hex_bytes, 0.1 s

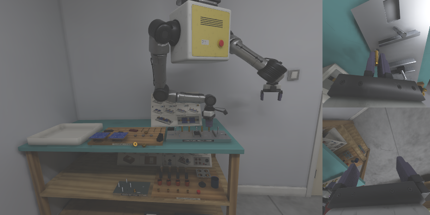R 781 190 1085, -1 100 0, 93 1 -37, 94. L 316 338 999, 0 100 0, -58 0 -81, 11. Base. Camera 1228, -1 20 98, 100 4 0

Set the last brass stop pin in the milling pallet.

8008008008008008000008037FB808800800800FFA800800800
